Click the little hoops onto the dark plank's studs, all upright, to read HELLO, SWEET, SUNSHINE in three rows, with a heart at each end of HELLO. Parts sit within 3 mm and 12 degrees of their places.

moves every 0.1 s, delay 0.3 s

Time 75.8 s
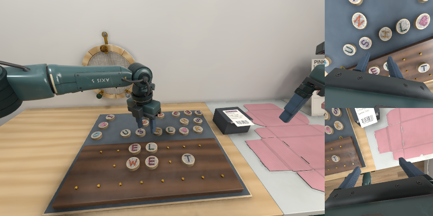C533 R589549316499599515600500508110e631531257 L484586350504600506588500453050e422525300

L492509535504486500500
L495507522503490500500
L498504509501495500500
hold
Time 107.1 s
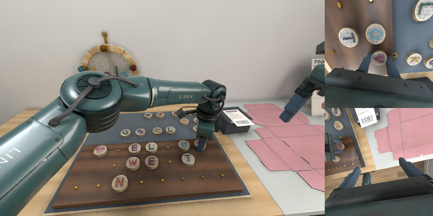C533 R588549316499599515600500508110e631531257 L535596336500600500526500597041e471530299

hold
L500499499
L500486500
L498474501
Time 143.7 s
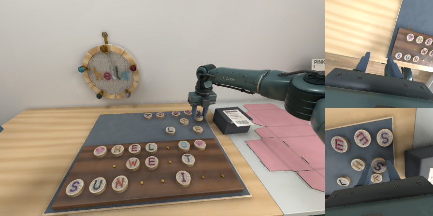C533 R542592378500600505599500514041e578532311 L404550302499599515600499508050e367531239

R472495462500534500500
R472498461500535500500
R472500462500535500500
R471500462500535500500
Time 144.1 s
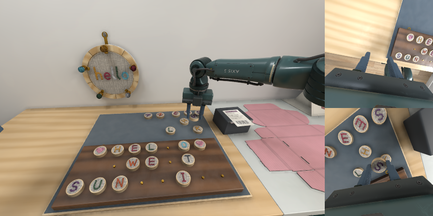C533 R532585364501600505596500474041e581522307 L404550302499599515600499508050e367531239

R472499461500534500500e489483496
R472499460500535500500e486481496
R472499460500535500500e484482496
R471499461500535500500e481483496
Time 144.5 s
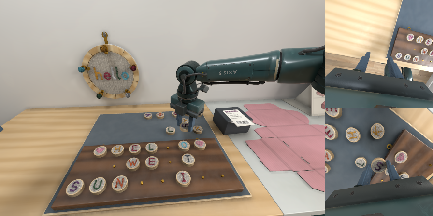C533 R520585347503600503570500429041e580516306 L404549302499599515600499508050e367531239

R471500461500535500500e479483495
R472500461500535500500
R472499461500534500500
R471499461500535500500
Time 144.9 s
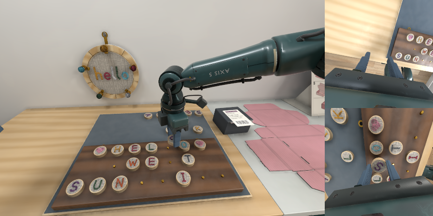C533 R507585329505600501525500403041e572508304 L404550301499599515600499508050e367531239

R471499460500535500500
R473499462500534500500e470481486
R478500469500528500500
R484500478500519500500
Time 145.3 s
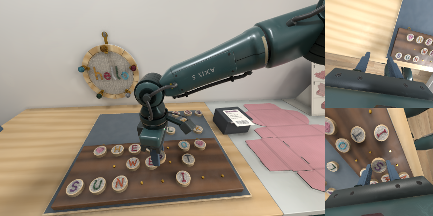C533 R495585312505600499473500404041e561501301 L404549302499599515600499508050e367531239

R492500489500510501500
hold
R500500500
hold
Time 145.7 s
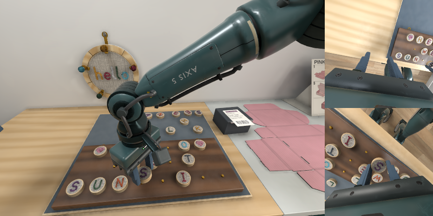C533 R486585300504600497441500420041e550494295 L404549302499599515600499508050e367531239

hold
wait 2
R497511503
R494522506500499500500
R495522505
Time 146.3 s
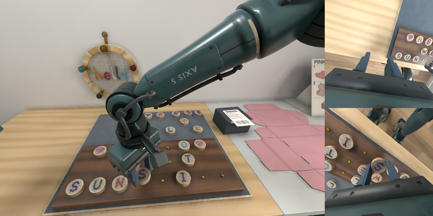C533 R486585300503600497440500420041e550494295 L404549302499599515600499508050e367531239

R498516501
R500511500
R501509500
R500510500
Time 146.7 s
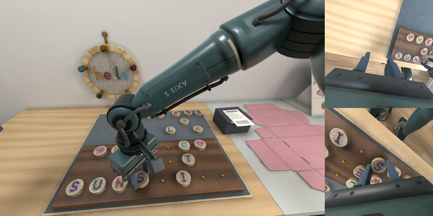C533 R484592301503600497440500420041e546498298 L404549301499599515600499508050e367531239

R500510499
R500511499
R500508499
R500501499
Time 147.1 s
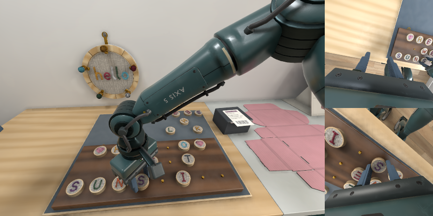C533 R484596302503600498440500420041e545499299 L404549302499599515600500508050e367531239

R500496500
R500495500
hold
R500495500
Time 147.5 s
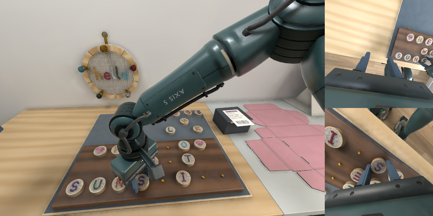C533 R485596301503600498440500420041e544499299 L404550301499599514600499508050e367531239

hold
hold
hold
R500497499500500500510
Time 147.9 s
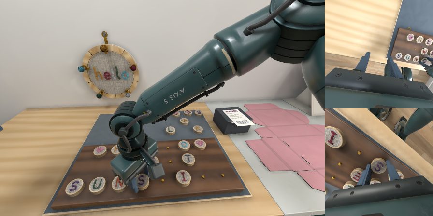C533 R485596301503600497440500420041e545500299 L404549301499599514600499508050e367531239

R500497499500500499509
hold
R500500500
R500498500
R500486500
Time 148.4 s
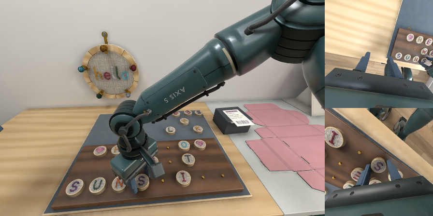C533 R484595301503600497440499420049e545499299 L404549302499599515600499508050e367531239

R502475502500499500500
R508477512500494500500
R515486522499488499500
R522494532498484497500
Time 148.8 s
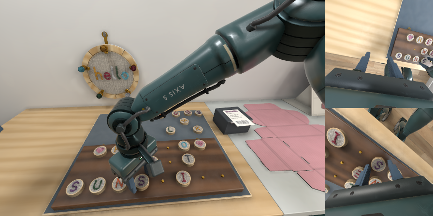C533 R484592301504600497440500420050e546498298 L404549301499599515600499508050e367531239

R527499538498482497500e518511509
R529501541499481497500e518512509
R529501541499481497500e517514509
R529501541499482497500
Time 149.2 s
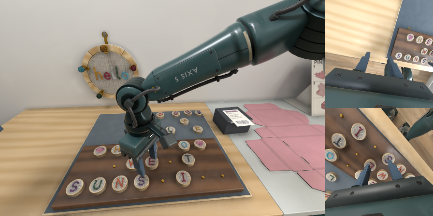C533 R490585310506600496454500411050e554499300 L404549302499599515600499508050e367531239

R529501542500482496500
R529501543500481496500
R529501542500481497500
R529500542500482497500
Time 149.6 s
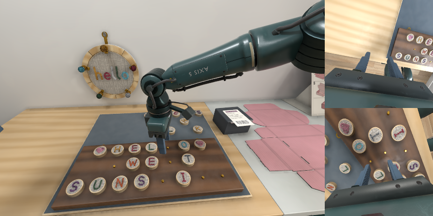C533 R503585328511599497481499402050e562505303 L404549301499599515600499508050e367531239

R528500542500482497500
R528501542501481497500
R528501542501481497500e501509504
R529500543501481497500
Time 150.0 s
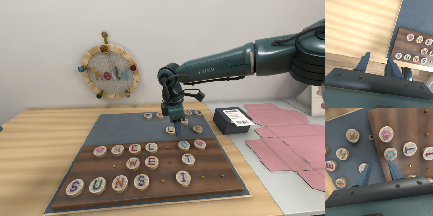C533 R516585347517599501509500400050e566511306 L404549301499599515600499508050e367531239

R528500543501481497500
R528501542502481497500
R527501542502481497500
R527503543502481497500
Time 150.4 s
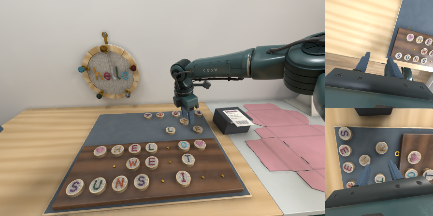C533 R528585366520598507536499407050e567517309 L404550302499599515600499508050e367531239

R526505542502481498500
R521507534502483498500
R515508524502485498500
R507505513502491499500
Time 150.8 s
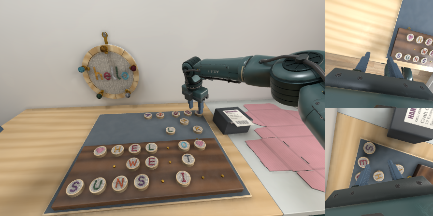C533 R540586385521596516561499421050e565525312 L404550302499599515600499508050e367531239

hold
hold
R499500500500500500500
hold
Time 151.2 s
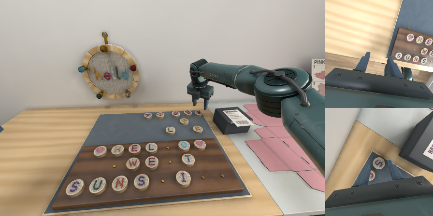C533 R548588396520595522576500435050e562532313 L404550301499599515600499508050e367531239

hold
hold
R499513500
R498525500
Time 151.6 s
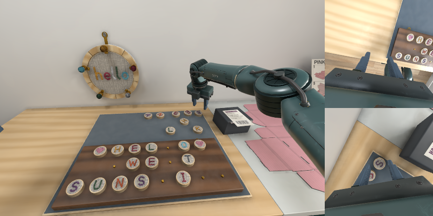C533 R547588396520595523576500435050e562532313 L404550302499599515600499508050e367531239

R499527500
R499520499
R500510499
R500503500
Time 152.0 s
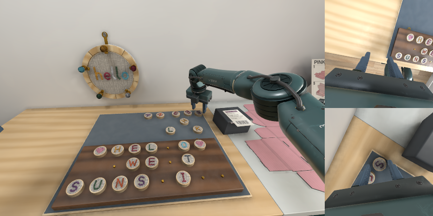C533 R547595396520595523576500435050e562534314 L404550301499599515600499508050e367531239

hold
R499500500500500500481
hold
hold
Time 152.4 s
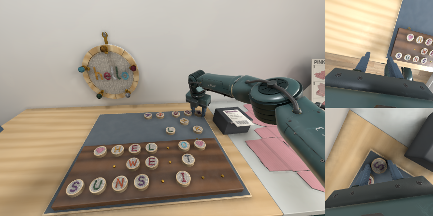C533 R547599396520595523576500435050e562537314 L404550302499599515600499508050e367531239

hold
hold
hold
R500497500
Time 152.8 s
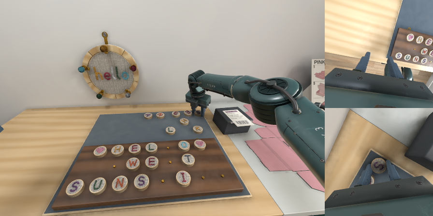C533 R547599396520595523576500435041e562537314 L404550302499599515600499508050e367531239

R500485500
R499473499
R491470491
R480474482
R470481473
R464489467e503474492
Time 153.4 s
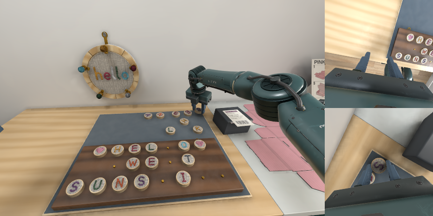C533 R546593396520595523576500435041e562534314 L404550302499599515600499508050e367531239

R461495464
R461498464
R461499465500501500500
R461499465
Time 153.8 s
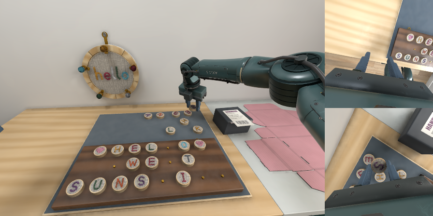C533 R535584385520595523576500435041e565522311 L404550302499599515600499508050e367531239

R459500463
R461500464500500501500
R461500465e480489495
R461499464
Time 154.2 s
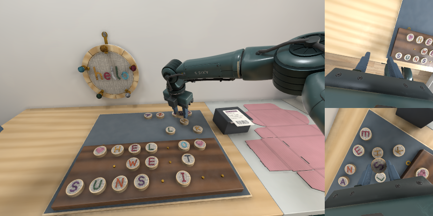C533 R517584369520595523575500434041e562516309 L404549302499599515600499508050e367531239

R461499464
R461499464500501500500
R461499465
R460500464
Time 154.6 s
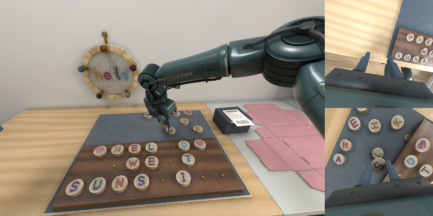C533 R500584353520595523575500434041e553511307 L404549302499599515600499508050e367531239

R461500464
R461500464
R461499465e466499487
R462499466500501501500e466499485
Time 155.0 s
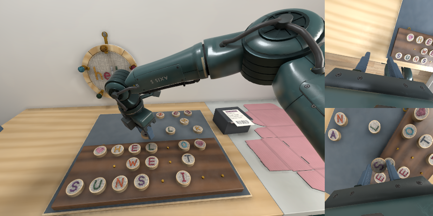C533 R483584336520595523575500433041e540510304 L404549302499599515600500508050e367531239

R469500472
R479500480
R489500489
hold
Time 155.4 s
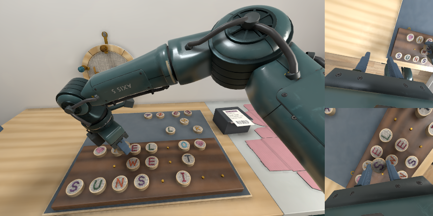C533 R466584321520595522574500433041e526509299 L404549302499599515600500508050e367531239

hold
hold
hold
hold
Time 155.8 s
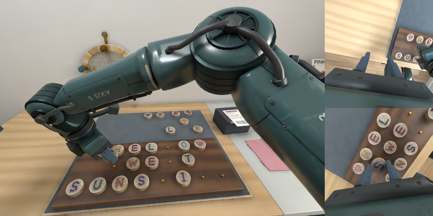C533 R460584315520595522574500433041e521510296 L404549302499599515600499508050e367531239

hold
R502512499
R503524497e501517510
R502523497e500518510
R500515499
R500511499
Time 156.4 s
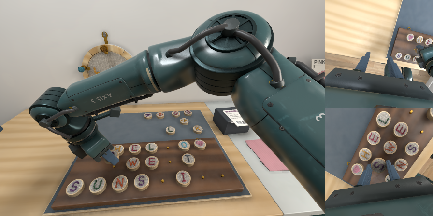C533 R461588315520595522574500433041e521511297 L404549302499599515600499508050e367531239

R500510500
R500510500
R500510500e500509504
R500511500e500511505
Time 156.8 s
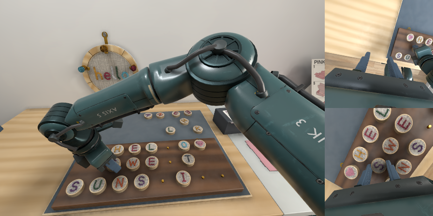C533 R461595314520595522574500433041e521516299 L404549302499599515600499508050e367531239

R500508500
R500503500
R500498500e503504503
R500496500
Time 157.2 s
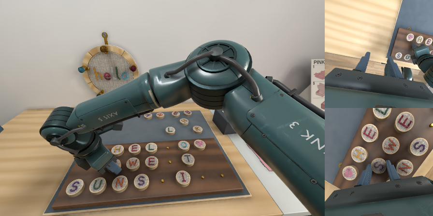C533 R461596314520595523574501433041e520519301 L404549302499599515600500508050e367531239

hold
hold
hold
R500496500500500499510
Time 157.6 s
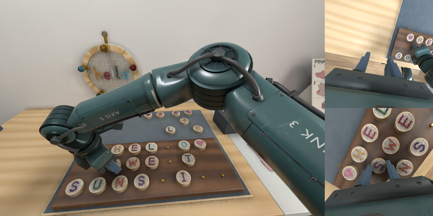C533 R461595314520595522574500433041e521519301 L404549301499599514600499508050e367531239

R500496500500500499509
hold
R500501500500500500500
R500499500
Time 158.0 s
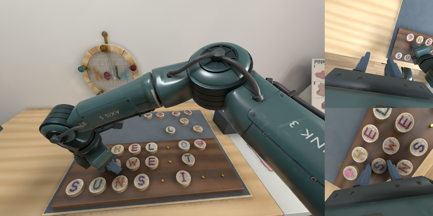C533 R461595314520595522574500433049e521519301 L404549302499599515600499508050e367531239

R500486500
R501474502500499500500
R506477513500496500500
R512486526500492500500
R517494538500489499500
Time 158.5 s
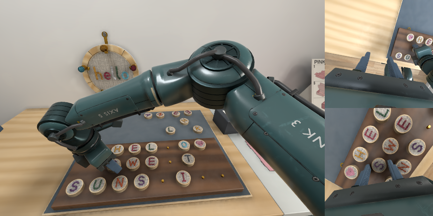C533 R461592314520595522574500433050e522518301 L404549301499599515600499508050e367531239

R521499546500488499500
R522501549501488500500
R523501549501488500500
R523501549501487500500
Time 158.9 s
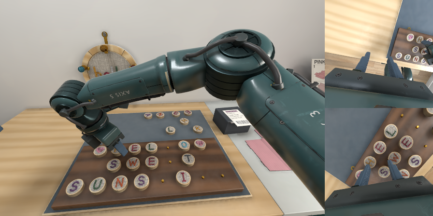C533 R466585325518595525581500441050e528516303 L404549302499599515600499508050e367531239

R523501549501487499500
R523501549501487499500
R522501549500487500500
R522501549501487500500
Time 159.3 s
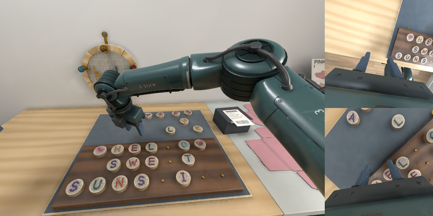C533 R475585346513595529591500458050e538519308 L404549302499599515600499508050e367531239

R522501548501488500500
R522503548501488500500
R521505547501487500500
R517508538501488500500
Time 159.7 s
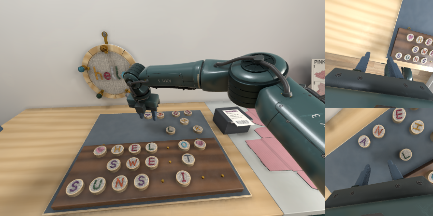C533 R485585368508595532597500476050e544525311 L404549301499599515600499508050e367531239

R511509527501490500500
R505505513501494499500
R501502504
hold
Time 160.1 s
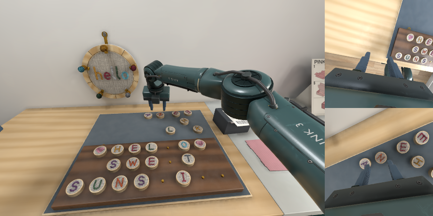C533 R494587388502594533600500494050e542533312 L404549301499599515600499508050e367531239

R500500500500500500500
hold
hold
hold
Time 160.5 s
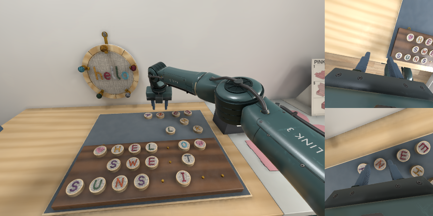C533 R495588391501594534600500499050e540536312 L404549302499599515600499508050e367531239

R500512499
R500524498
R500526498
R500518499
R500510500
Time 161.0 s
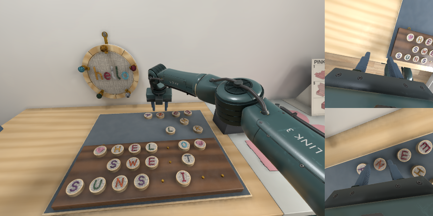C533 R495592391501594534600500499050e540537313 L404549302499599515600499508050e367531239

hold
R500500500
R500500499500500500481
R500500500
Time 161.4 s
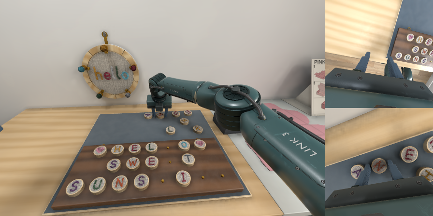C533 R496598391501594534600500499050e541541313 L404549302499599515600499508050e367531239

hold
hold
hold
hold
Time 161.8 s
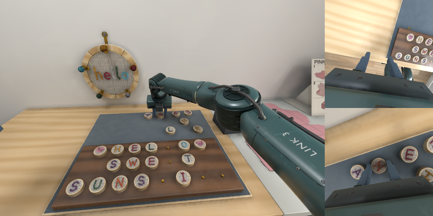C533 R496598391501594534600500499041e541541313 L404549302499599515600499508050e367531239

R500497500
R500485500
R501473499500499501500
R504470489500494501500
R508474477500489500500e541469500
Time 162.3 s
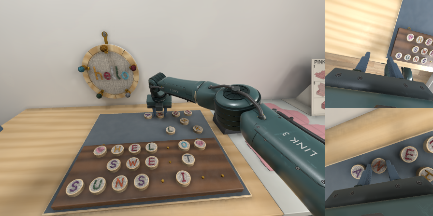C533 R496597391501594534600499499040e541540313 L404549301499599515600499508050e367531239

R513481466500486500500
R516489459499485500500
R517495455499484500500
R517498453499483500500
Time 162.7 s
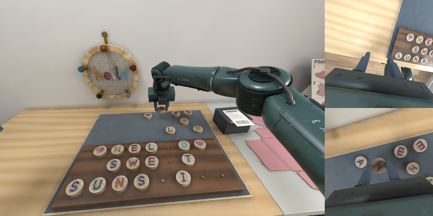C533 R498586384496594535599500511040e551531313 L404549302499599515600499508050e367531239

R518500451499483500500
R518500451499483500500
R518500452499483500500
R518500452499483500500e538497481
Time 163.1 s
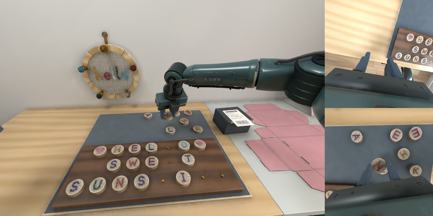C533 R506584364489594532594500534040e573523310 L404550302499599515600499508050e367531239

R518500451500483500500e536498479
R518500451499483500500e536501478
R518500452499483500500e533504478
R518500452499483500500e531506477
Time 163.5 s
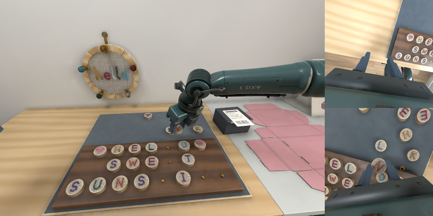C533 R514584343481594528582500557040e592521302 L404549302499599515600499508050e367531239

R518500451499483500500e530507475
R518500451499483500500e529507473
R515500459500484500500
R511500470500485500500
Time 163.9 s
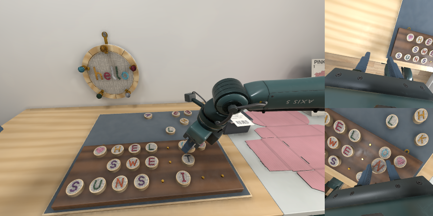C533 R522584322474594522565500576040e606522292 L404549302499599515600499508050e367531239

R506500483499490500500
R503501494
hold
R500500500
